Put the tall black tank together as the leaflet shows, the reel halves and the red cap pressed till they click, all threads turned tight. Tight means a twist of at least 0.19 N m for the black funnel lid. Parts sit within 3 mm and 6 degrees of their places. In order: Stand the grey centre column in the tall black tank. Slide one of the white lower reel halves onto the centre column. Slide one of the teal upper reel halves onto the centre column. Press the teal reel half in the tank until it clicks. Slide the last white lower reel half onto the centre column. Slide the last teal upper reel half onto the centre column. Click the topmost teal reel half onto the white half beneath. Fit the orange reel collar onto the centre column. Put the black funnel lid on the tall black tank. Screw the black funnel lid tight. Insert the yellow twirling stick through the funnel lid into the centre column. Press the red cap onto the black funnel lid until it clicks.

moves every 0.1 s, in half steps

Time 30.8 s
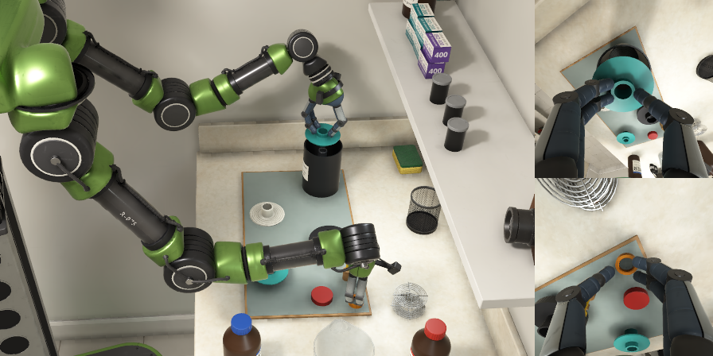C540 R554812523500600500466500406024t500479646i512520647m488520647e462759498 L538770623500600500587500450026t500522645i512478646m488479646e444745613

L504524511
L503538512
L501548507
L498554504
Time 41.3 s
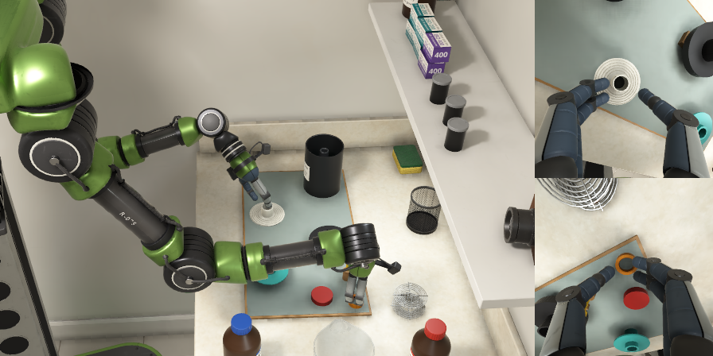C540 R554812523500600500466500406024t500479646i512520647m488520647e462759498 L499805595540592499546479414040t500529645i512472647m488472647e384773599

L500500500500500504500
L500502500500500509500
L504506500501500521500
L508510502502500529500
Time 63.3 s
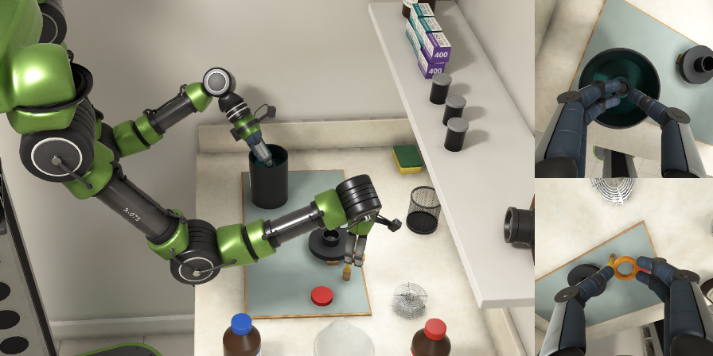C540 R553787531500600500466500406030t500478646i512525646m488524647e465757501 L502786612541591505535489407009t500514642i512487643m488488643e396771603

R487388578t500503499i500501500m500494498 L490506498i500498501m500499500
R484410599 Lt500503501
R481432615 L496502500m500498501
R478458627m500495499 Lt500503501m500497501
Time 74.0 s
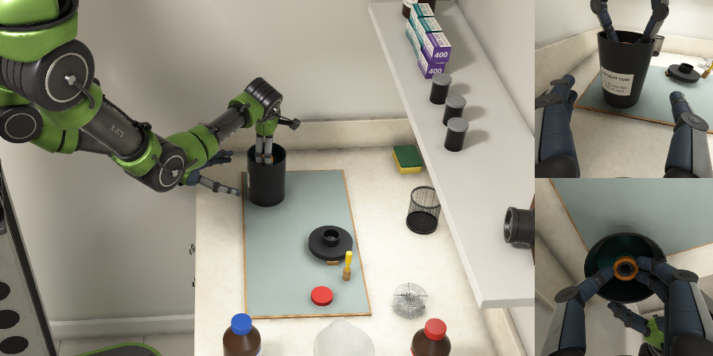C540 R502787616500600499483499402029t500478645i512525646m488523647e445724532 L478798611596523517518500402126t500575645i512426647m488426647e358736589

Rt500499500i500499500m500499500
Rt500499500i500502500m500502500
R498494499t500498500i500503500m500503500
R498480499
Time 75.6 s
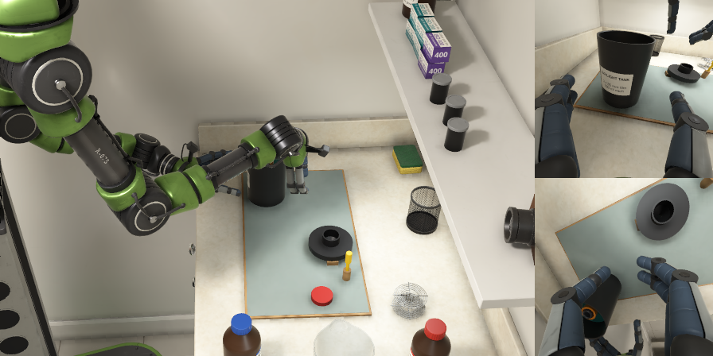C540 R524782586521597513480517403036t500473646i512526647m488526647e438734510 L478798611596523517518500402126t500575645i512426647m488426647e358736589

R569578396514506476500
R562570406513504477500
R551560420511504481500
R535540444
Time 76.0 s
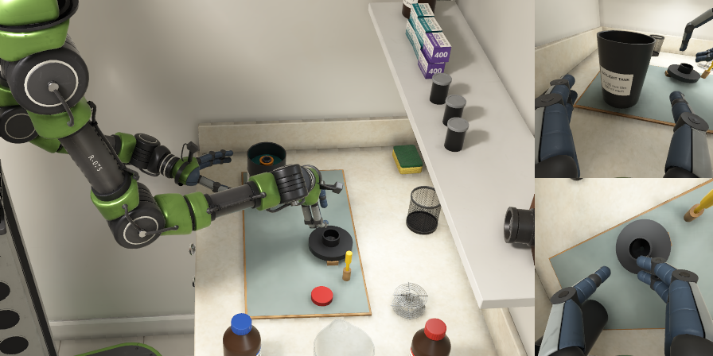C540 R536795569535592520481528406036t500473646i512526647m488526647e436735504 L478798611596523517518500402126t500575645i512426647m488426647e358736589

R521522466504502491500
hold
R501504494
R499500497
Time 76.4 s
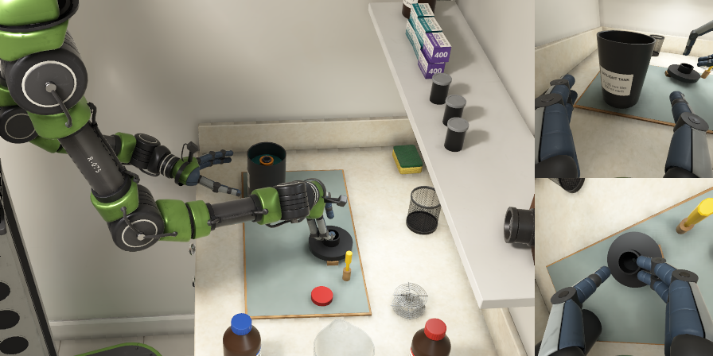C540 R539798565538590522481531407036t500473646i512526647m488526647e436735503 L478798611596523517518500402126t500575645i512426647m488426647e358736589

R499500497
hold
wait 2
R500500500498500504500t500492500i500508500m500507500 L512502503t500497501i500501500m500501500
R502502501495500511500t500491500i500509500m500509500 L526506506t500495502i500504501m500504501
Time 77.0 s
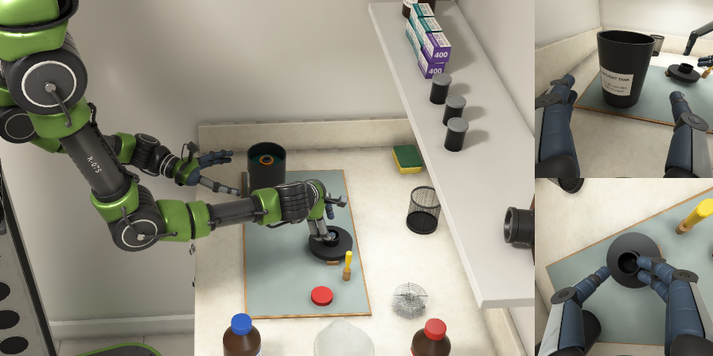C540 R539799564538590522481530407039t500471646i512527647m488528647e437735503 L479798611596523517518500402126t500575645i512426647m488426647e358736589

R505508503489500519500 L549512512t500497500i500503500m500503500
R507514503485500528500 L569516517t500499500i500501500m500501500
R509516504479500534500 L578518517t500496501i500503501m500503501
R511518505478500538500 L579516515t500501500i500499500m500501500
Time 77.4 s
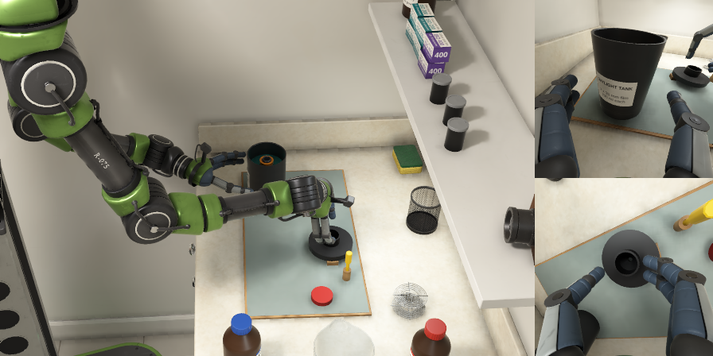C540 R540801565526596515478521405053t500464646i512534647m488535647e444732507 L488801613596522517518500402124t500571646i512429647m488429647e367738594

R511518505477502540500 L571514514t500497501i500502501m500503501
R509520504480502537500 L562512509t500494501i500504501m500505501
R505522503484500530500 L543508507t500492502i500506501m500506501
R502524501488500521500 L527504504t500502499i500500499m500499499
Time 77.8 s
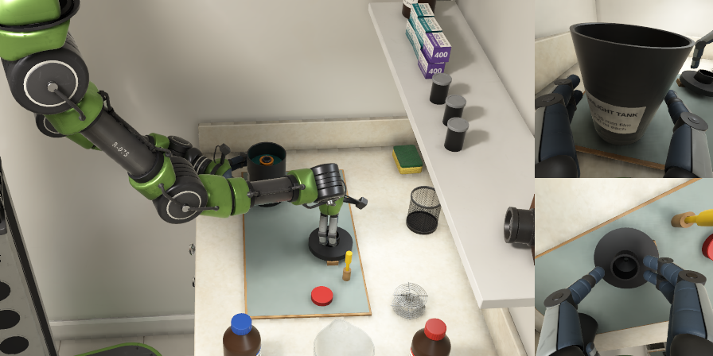C540 R542805565505600503474504403054t500464646i512534647m488535647e458725513 L499803615596522517518500402114t500565648i512433648m488434648e378738598

R498520499 L513502502t500503499m500498499
R496516498 Lt500499500i500499500m500501500
R496510498499500502500 Lt500502499i500499499m500499499
R498504499 L500498500t500498500i500502500m500502500
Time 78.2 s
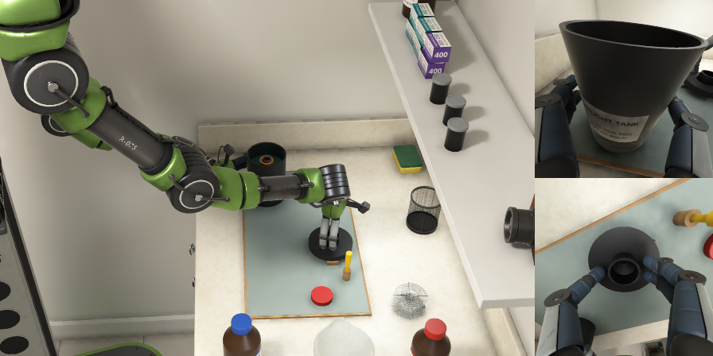C540 R542808565500600500474500403054t500464646i512534647m488535647e463721515 L501804616596523517518500402116t500566647i512432648m488434648e380738599

Lt500504498i500499499m500497499
hold
Lt500503499
hold
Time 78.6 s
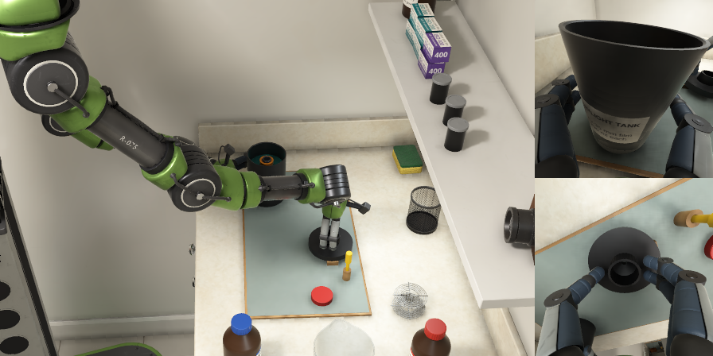C540 R542808565500600500474500403054t500464646i512534647m488535647e463721516 L501804616596523517518500402122t500570646i512432647m488431647e380738599

Lm500499500
hold
Rt500505500i500495500m500495500 Lt500495500i500504500m500505500
R497498501 Lm500505500
Rt500506500i500495500m500495500 Li500504500m500505500
Rt500506500i500495500m500494500 Lt500496500i500504500m500504500
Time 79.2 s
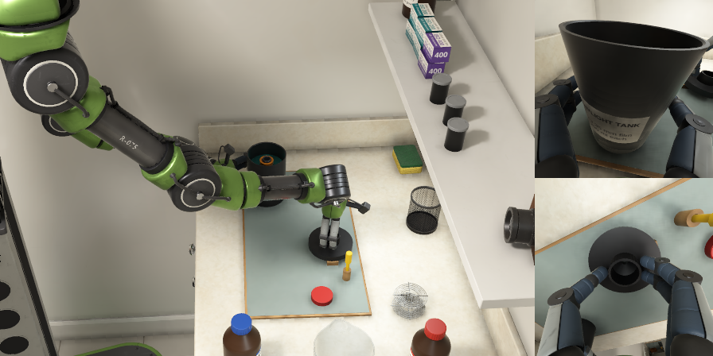C540 R542808566500600500474500403044t500469646i512530647m488530647e463721516 L501804616596523517518500402112t500565646i512436647m488437647e380738599

Rt500506500i500494500m500494500 Lt500495500i500504500m500504500
Rt500506500i500494500m500494500 L500498500i500504500m500504500
Rt500502499i500499499m500499499 Lt500496500i500504500m500504500
Rt500512496i500492497m500492497 Lt500496500i500504500m500505500
Rt500522492i500484495m500484495 Lt500501500i500504500m500505500
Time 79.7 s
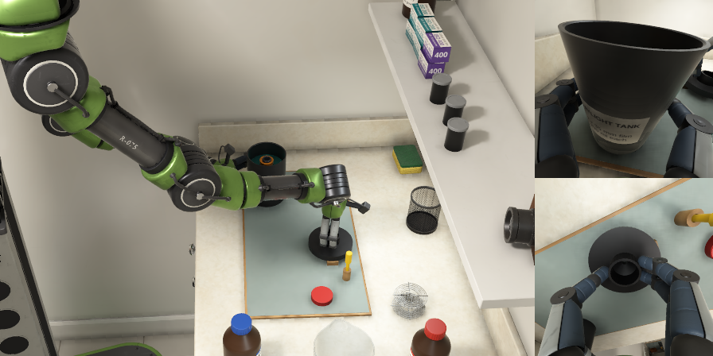C540 R542808566500600500474500403037t500473646i512527647m488527647e463721516 L502804616596523517518500402101t500560646i512442647m488442647e381738599

Rt500527489i500479493m500478493 Li500504500m500505500
R498488499i500479493 Li500504500m500499500
R496472498i500478493 Li500504500m500499500
R492454503500494500500 Li500499500m500501500
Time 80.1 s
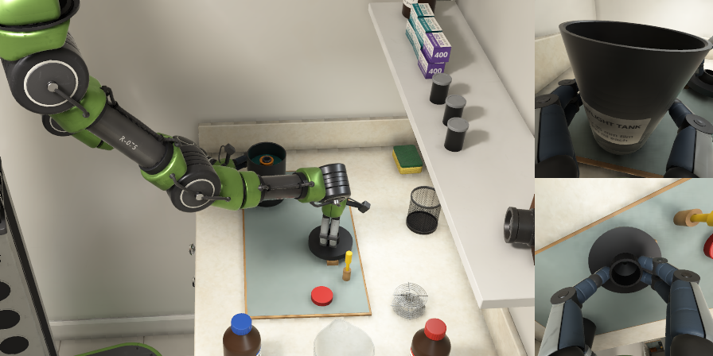C540 R542807566500600500474500403035t500475644i512527646m488527646e463721515 L502804616596523517518500402101t500562646i512445647m488443647e381738599

R485438513500486500500m500478493 L497498496t500488502i500508501m500510501
R474432523500474500500 Lt500477501i500516500m500519500
R465430532500464500500 Lt500469500i500524500m500525500
R459434540500456500500
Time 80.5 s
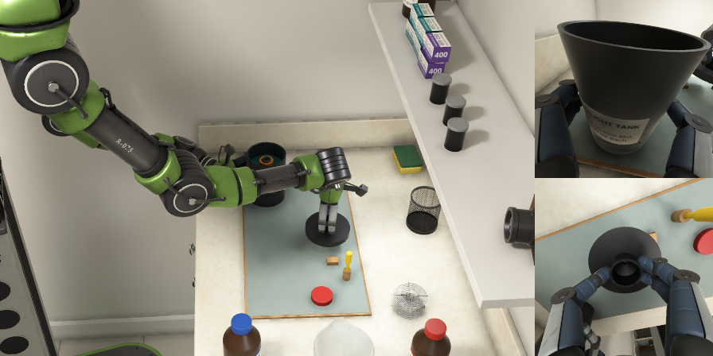C540 R539797569500600500486500401035t500475644i512527646m488527646e459724515 L502804616596523517518500402095t500557646i512446647m488445647e381738599

R454436545500450500500 Lt500471499i500525499m500526499
R454436547500450500500
R454436545500450500500
R454436547500450500500
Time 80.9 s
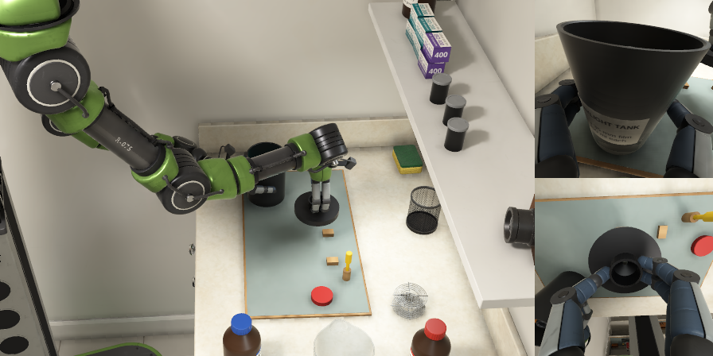C540 R532787576501600500513500401035t500475644i512527646m488527646e457724517 L502804616596523517518500402095t500557646i512446647m488445647e380738599

R454436545499448502500
R452436546501448503500
R454438547501450503500
R451442548500450500500
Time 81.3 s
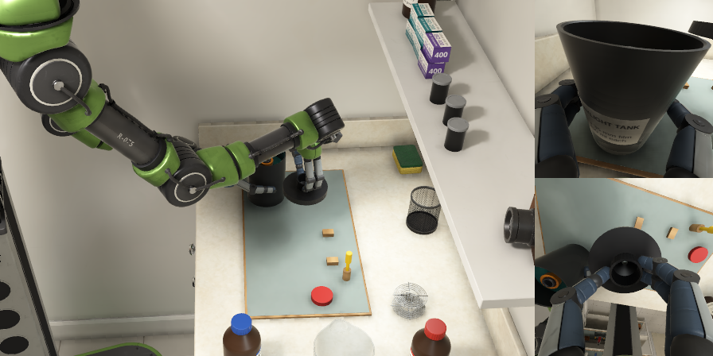C540 R524777584500600500541500409035t500475644i512527646m488527646e458722522 L502804616596523517518500402095t500557646i512446647m488445647e380738599

R451446548500450500500
R448454549500448500500
R448460553499450502500
R446468554499450502500
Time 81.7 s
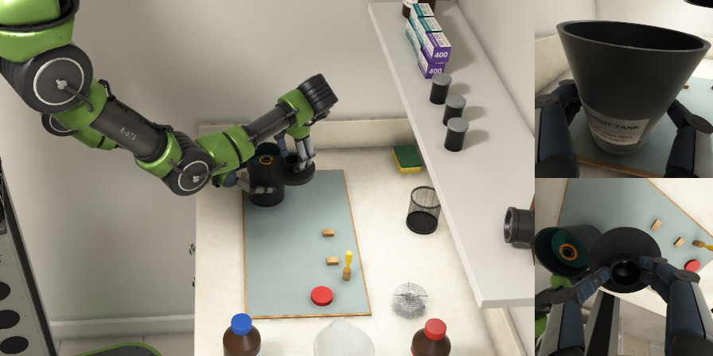C540 R516769592501600500565500424035t500475644i512527646m488527646e458720527 L501804616596523517518500402095t500557646i512446647m488445647e380738599

R442478557499450502500
R441486559500448500500
R439496560502450501500
R442500557502452501500
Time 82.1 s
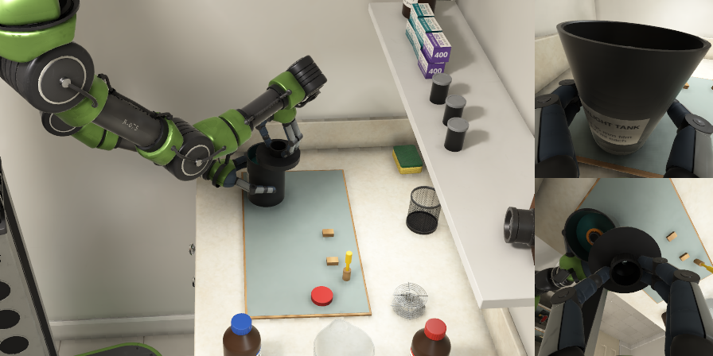C540 R507767602500600500584500446035t500475644i512527646m488527646e458716534 L501804616596523517518500402095t500557646i512446647m488445647e380738599

R447502550502460501500
R460500538500468500500
R473500525500480500500
R483500512500488500500
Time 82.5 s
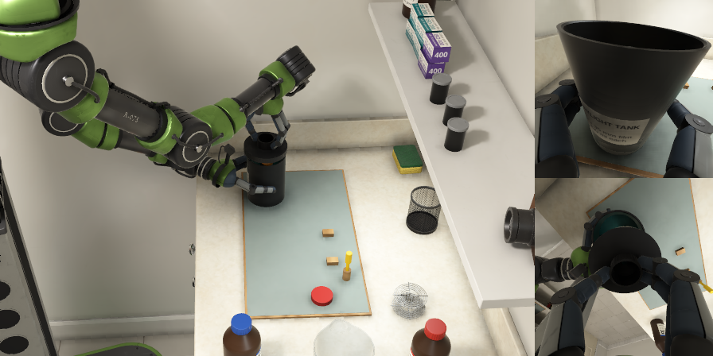C540 R500767609500600500593500464035t500475644i512527646m488527646e457713540 L501804616596523517518500402095t500557646i512446647m488445647e380738599

hold
hold
hold
R499500497
hold
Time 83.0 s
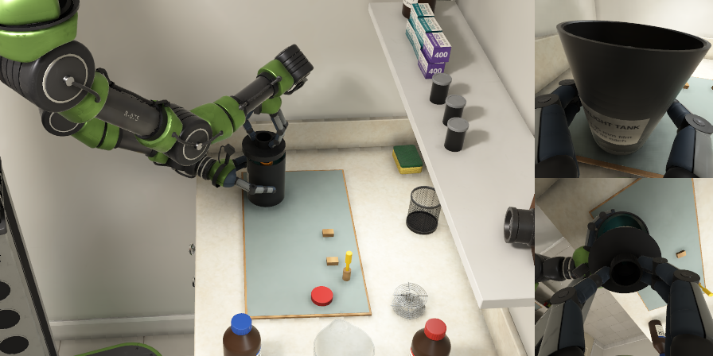C540 R499767610500600500594500466035t500475644i512527646m488527646e457713541 L501804616596523517518500402095t500557646i512446647m488445647e380738599

hold
hold
R500502509498500499500t500524491
R503506521
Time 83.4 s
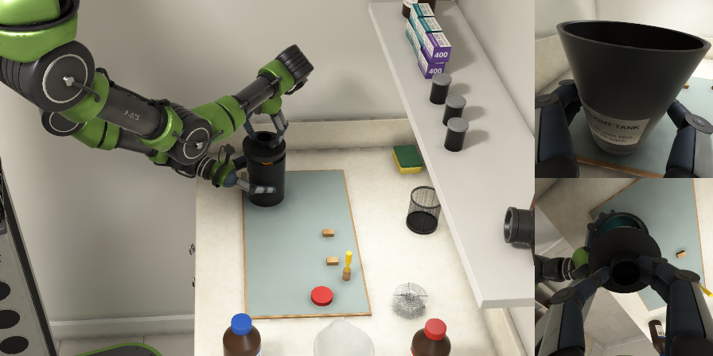C540 R500768611500600500594500466035t500475644i512527646m488527646e457713541 L501804616596523517518500402095t500557646i512446647m488445647e380738599

R505512531496500498500
R505518531
R503528521499500497500
R502536510
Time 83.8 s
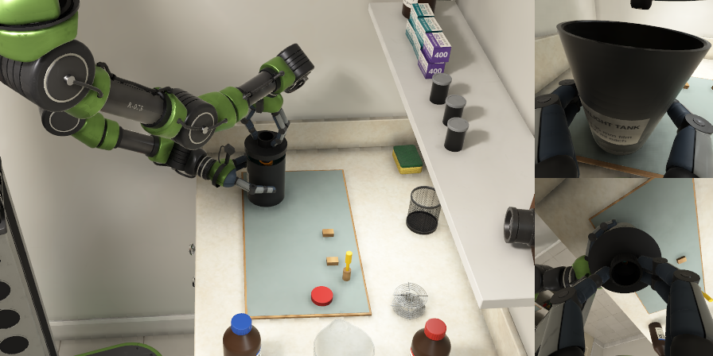C540 R501772616501600498594499466035t500475644i512527646m488527646e460707546 L501804616596523517518500402095t500557646i512446647m488445647e380738599

R499538502
R499534497
R497526496
R497518496
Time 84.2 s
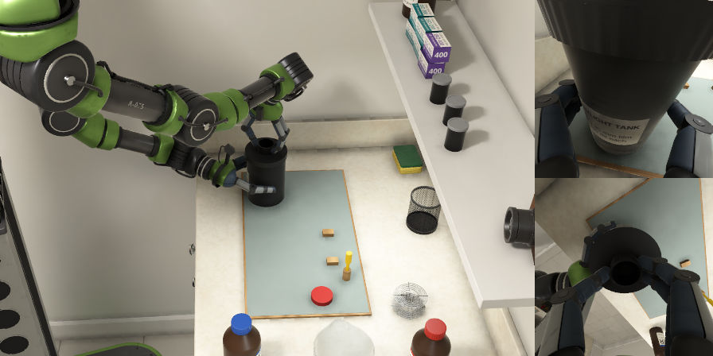C540 R501777616501600498594498466035t500475644i512527646m488527646e460706547 L501804616596523517518500402095t500557646i512446647m488445647e380738599

hold
R499504497
hold
hold
hold
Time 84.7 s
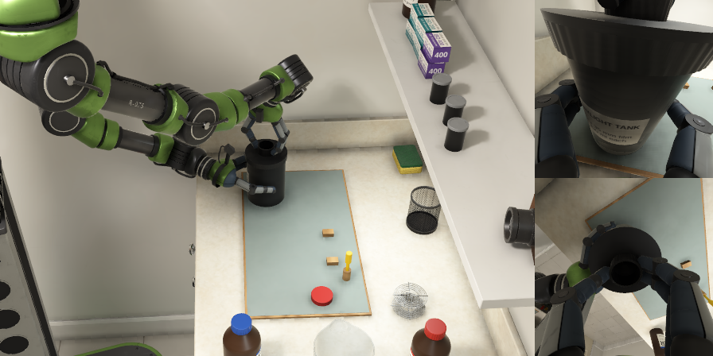C540 R501778616501600498594498466035t500475644i512527646m488527646e460706547 L501804616596523517518500402095t500557646i512446647m488445647e380738599

R499500497500546500500
R499500497500590500500
R499500497500626500500
R497500496502638501500
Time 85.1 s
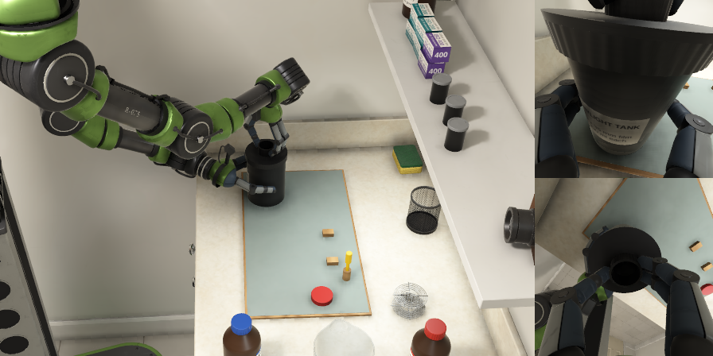C540 R501778616501600497581497441035t500475644i512527646m488527646e456713542 L502804616596523517518500402095t500557646i512446647m488445647e381738599

R499500497502644501500
R497500496502646501500
R497500496503646499500
R497500496503638499500
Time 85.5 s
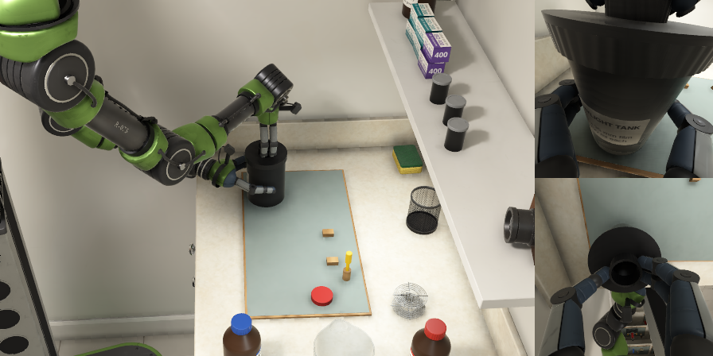C540 R501778616498600497504497400035t500475645i512527646m488527646e447722534 L501804616596523517518500402095t500558646i512446647m488446647e380738599

R498500499503600499500
R498500499503556499500
hold
R498500499501508498500
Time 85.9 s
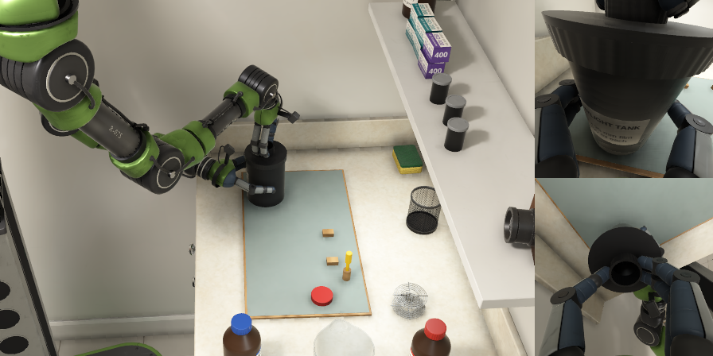C540 R502779616498600499462498407035t500475645i512527646m488527646e443725532 L501804616596523517518500402095t500558646i512446647m488446647e380738599

hold
hold
hold
R497498496t500512497i500488497m500488497
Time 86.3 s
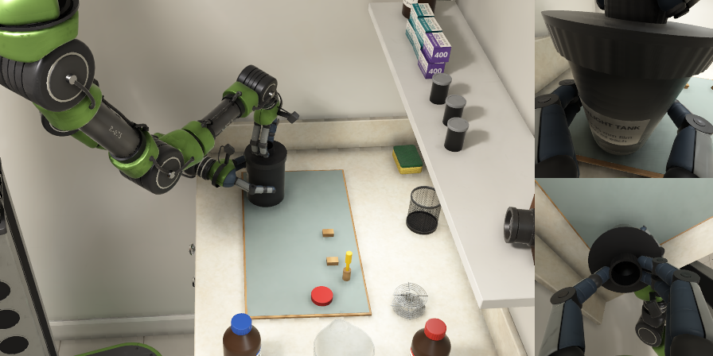C540 R501778616498600499461498408036t500474645i512527646m488527646e443725532 L501804616596523517518500402095t500558646i512446647m488446647e380738599

Rt500501500i500499500m500499500
Rt500499500i500501500m500502500
R496498498500494500500t500498500i500503500m500503500
R496500498499458502500t500497500i500504500m500504500
R496500498500414500500
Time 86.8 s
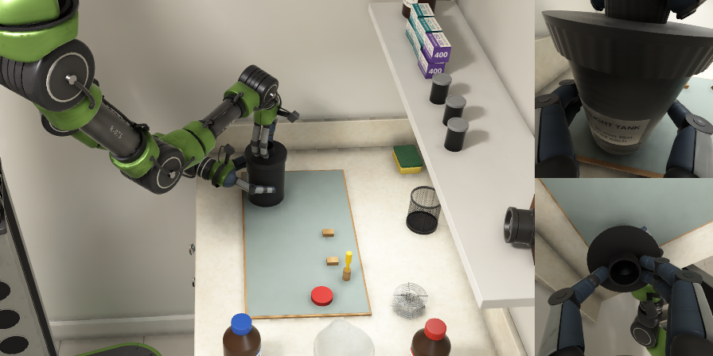C540 R501779616498600498472498404043t500470645i512530646m488530647e443725532 L501804616596523517518500402095t500558646i512446647m488446647e380738599

R499498497500382500500m500502500
R501496498502368501500t500499499
R500496500502362501500
R500496500504360502500t500500499
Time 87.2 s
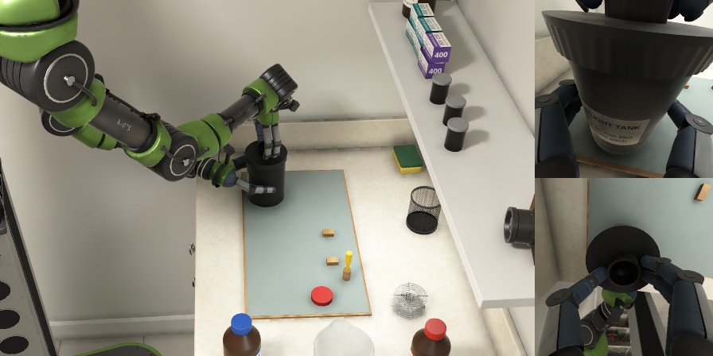C540 R501779616500600496543497410045t500469644i512531646m488531647e450720536 L501804616596523517518500402095t500558646i512446647m488446647e380738599

R497496501504360502500t500500501
R496496500504368502500t500499501
R496494500502404501500
R496494498501446503500t500499500
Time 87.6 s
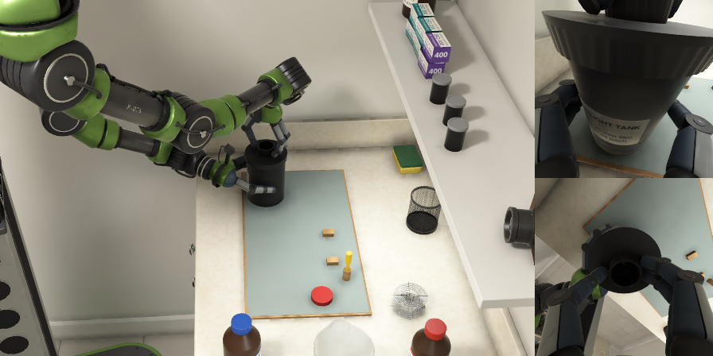C540 R501779616502600498590498456046t500468645i512531646m488531647e459709545 L501804616596523517518500402095t500558646i512446647m488446647e380738599

Rt500499500
R497498496
hold
hold
R499500497t500504500i500495500m500495500
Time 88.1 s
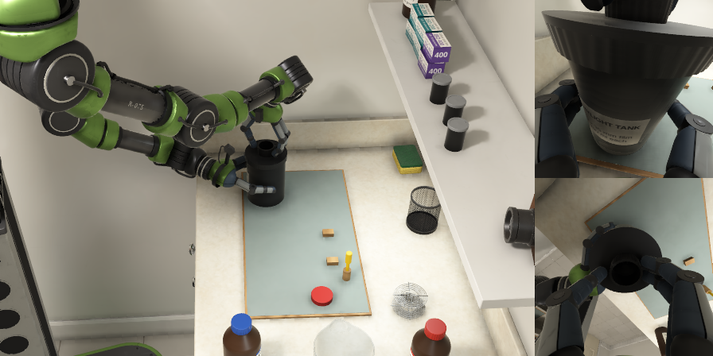C540 R501779616501600498592499461046t500468645i512531646m488531647e460706546 L501804616596523517518500402095t500558646i512446647m488446647e380738599

R499500497501500498500
Rt500504500m500495500
Rt500504500i500500501m500501500
Rt500504500i500501500m500501500
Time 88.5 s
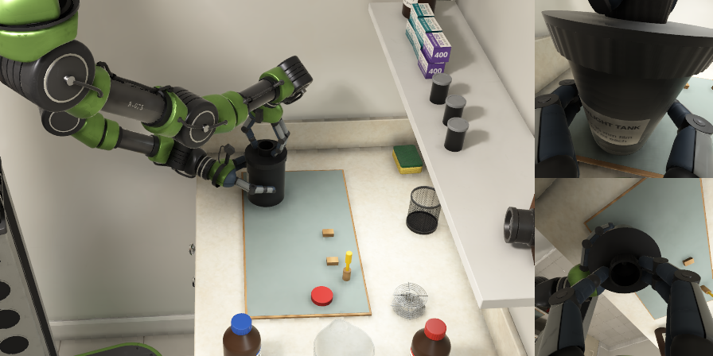C540 R501779616501600498592498461039t500472645i512529647m488529647e460707546 L501804616596523517518500402095t500558646i512446647m488446647e380738599

R497498496500508500500t500508498i500492498m500492498
R499498497500546500500t500517494i500483495m500483495
R499500497500588500500t500524490i500477493m500477493
R499498497500622500500i500479493
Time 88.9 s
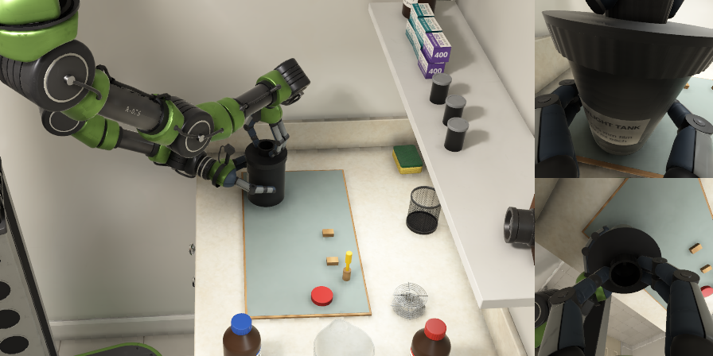C540 R501779616501600497577497437035t500474644i512526646m488527646e458711543 L501804616596523517518500402095t500558646i512446647m488446647e380738599

R497498496502636501500t500524490i500479493m500478493
R497498496502642501500
R497498496503644499500t500524491m500479494
R499498497503644499500
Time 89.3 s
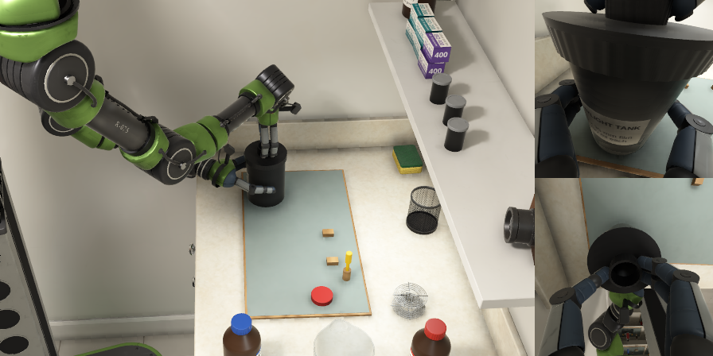C540 R501779616498600497509497400035t500474644i512526646m488526646e449721535 L501804616596522517518500402095t500558646i512446647m488446647e380738599

R498498499503636499500
R500498500503600499500
L500500500
hold
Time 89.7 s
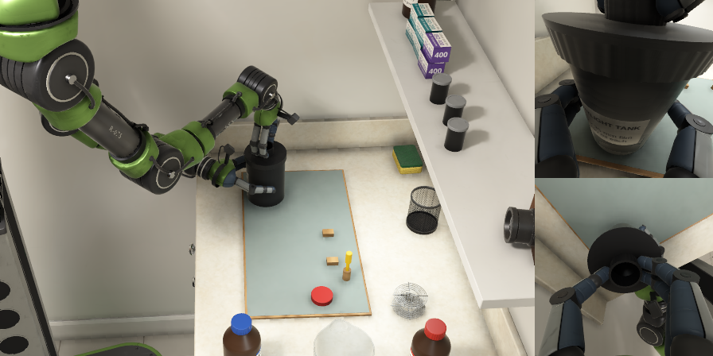C540 R501779616497600499458498409035t500474644i512526646m488527646e443725532 L501804616596522517518500402095t500558646i512446647m488446647e380738599

hold
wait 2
R496496498t500513496i500489497m500489497
Rt500499500i500499500m500499500
Rt500499500i500501500m500501500
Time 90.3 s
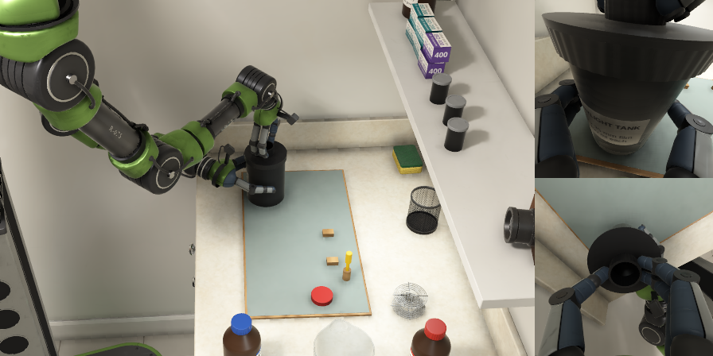C540 R501779616498600499457498410038t500472645i512527646m488527646e442725532 L501804616596522517518500402094t500558646i512446647m488446646e380738599

R496496498500494500500t500498500i500503500m500503500
R496498498500456500500t500498500i500503500m500503500
R497498496500412500500m500503500
R499500497500378500500
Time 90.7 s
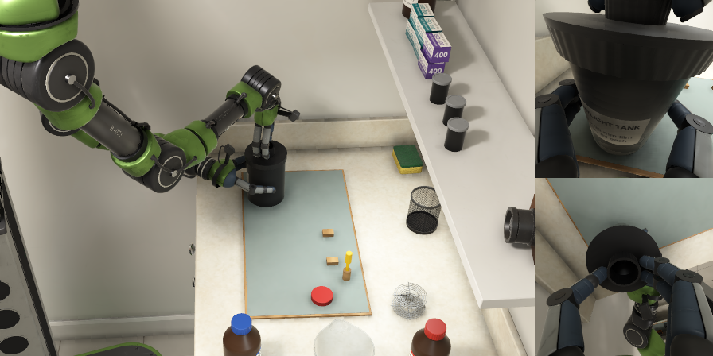C540 R501779616498600497484497401043t500470645i512530646m488530646e444724532 L501804616596522517518500402094t500558646i512446647m488446647e381738599

R501498498503364499500i500501500
R500498500503358499500
R498496499504356502500
R497496501504354502500
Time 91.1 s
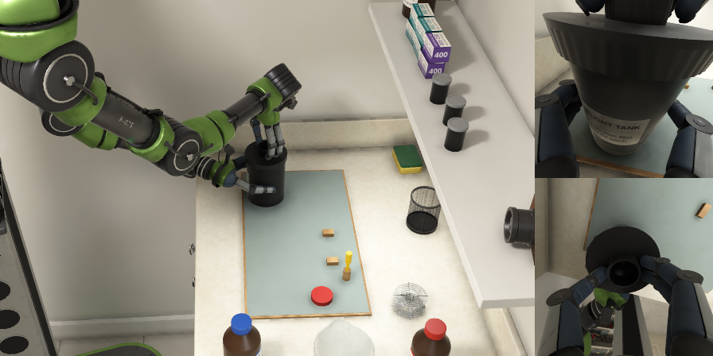C540 R501779616501600497559497419044t500469645i512530646m488531646e452718538 L501804616596523517518500402094t500558646i512446647m488446646e381738599

R497494501503362504500
R496494500501400503500
Rt500499500i500501500
hold
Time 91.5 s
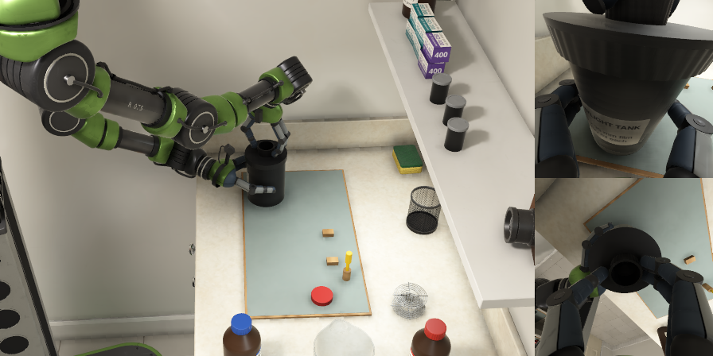C540 R501779616501600498591498460044t500469645i512531646m488531646e460707546 L501804616596523517518500402095t500558646i512446647m488446646e380738599

Rt500498501m500501500
hold
hold
R499500497t500505500i500495500m500495500
R499502497m500495500
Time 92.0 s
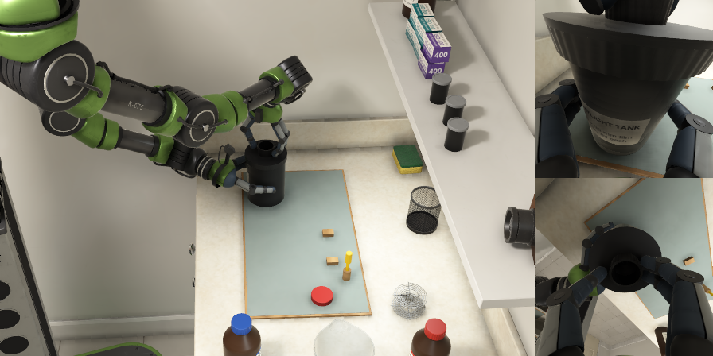C540 R501779616501600498592498461045t500468646i512530646m488531646e460706546 L501804616596523517518500402094t500558646i512446647m488446646e380738599

Rt500505500
Rt500505500i500501500m500501500
R497498496t500504499i500497499m500497499
R497498496502506501500t500514495i500489497m500488497
R499498497500544500500t500523491i500480494m500480494
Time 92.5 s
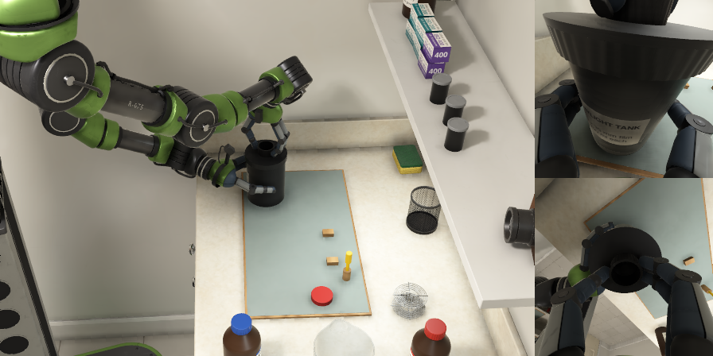C540 R501779616501600498592498460037t500474645i512528646m488528646e460707546 L501804616596522517518500402094t500558646i512446647m488446646e380738599

R501500498501588498500t500525490i500478494m500478494
R501498498501622498500
R499498497503638499500m500479494
R500498496502644501500
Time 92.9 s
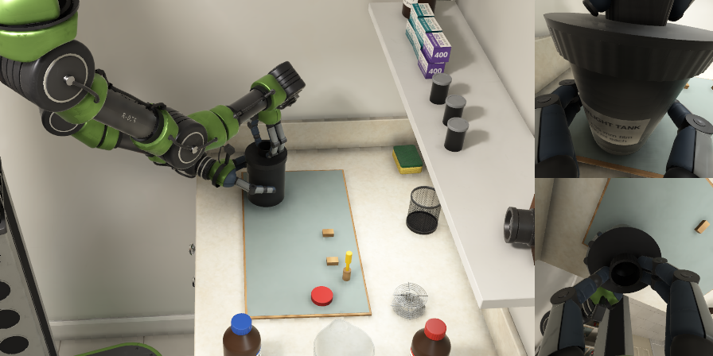C540 R501779616501600497556497417035t500474645i512527646m488527646e453716539 L501804616596522517518500402095t500558646i512446647m488446647e381738599

R499498497502644501500
R499500497503644499500
R498498499503638499500
R498498499504600497500
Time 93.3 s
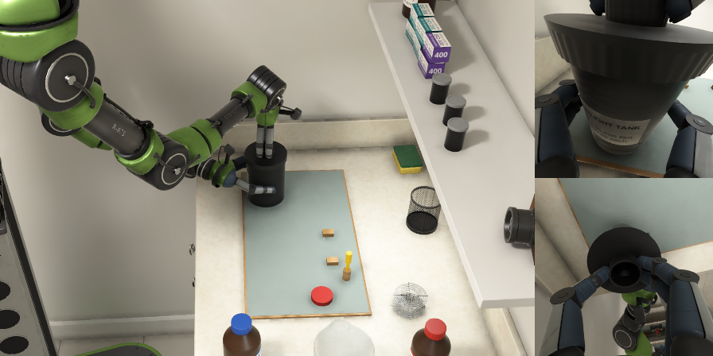C540 R501779616497600497480497402035t500474645i512526646m488526646e445724533 L501804616596522517518500402095t500558646i512446647m488446646e380738599

R498498499504556497500
hold
hold
hold
